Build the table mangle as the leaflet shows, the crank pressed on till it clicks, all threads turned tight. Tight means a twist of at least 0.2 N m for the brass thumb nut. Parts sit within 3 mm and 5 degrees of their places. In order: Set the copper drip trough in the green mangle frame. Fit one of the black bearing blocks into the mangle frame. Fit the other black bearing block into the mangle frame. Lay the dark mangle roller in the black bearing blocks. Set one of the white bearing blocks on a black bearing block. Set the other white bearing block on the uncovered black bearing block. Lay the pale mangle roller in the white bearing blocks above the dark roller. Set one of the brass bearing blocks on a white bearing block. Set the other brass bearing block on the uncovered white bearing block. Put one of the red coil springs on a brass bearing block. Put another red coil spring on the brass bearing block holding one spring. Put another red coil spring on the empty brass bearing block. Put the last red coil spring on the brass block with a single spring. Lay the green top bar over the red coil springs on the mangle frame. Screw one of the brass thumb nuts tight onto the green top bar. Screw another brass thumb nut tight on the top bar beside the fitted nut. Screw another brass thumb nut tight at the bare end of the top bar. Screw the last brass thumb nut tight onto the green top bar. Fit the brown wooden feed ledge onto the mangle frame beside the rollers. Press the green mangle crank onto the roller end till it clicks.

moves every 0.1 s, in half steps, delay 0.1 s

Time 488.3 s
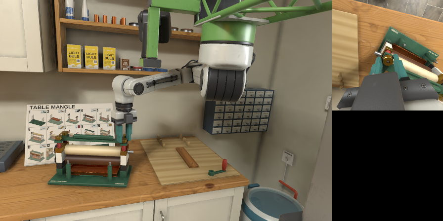C514 R462584455501600500439501421031e538510491

R500498500498386501500
R500498500500386500486e496480499
R500498500500386500500
R500500500500394500500
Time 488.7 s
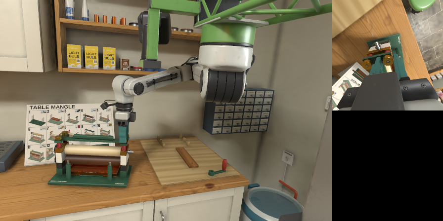C514 R462584455501600500518500402031e537506491

R500500500500432500500
hold
hold
hold
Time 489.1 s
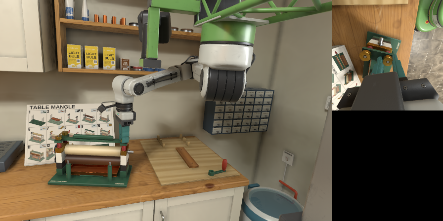C514 R462584455501600500546500411026e537506491

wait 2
R500498500500546500500
R500498500500592500500e500508500
R500498500500610500500
R500498500500612500500e504510501
